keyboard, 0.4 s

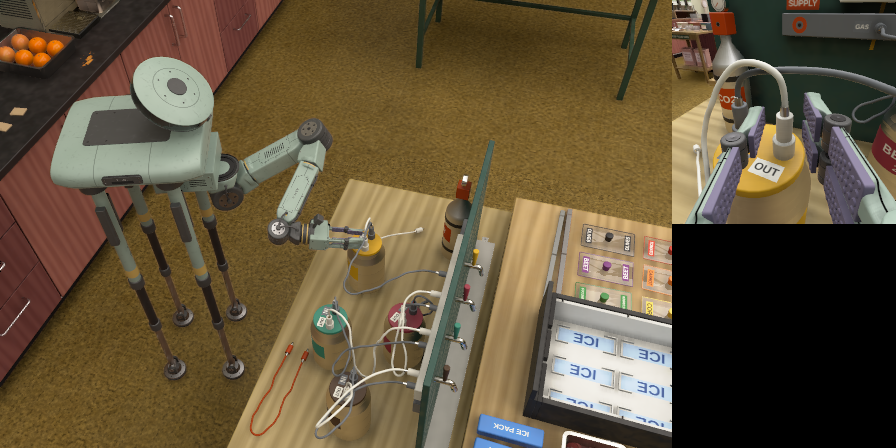R 3 1564 1337, 99 13 -2, -2 0 -100, 34. Base. Camera 1822, -3 75 67, 100 4 0

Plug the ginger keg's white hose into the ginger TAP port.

> a14 r3
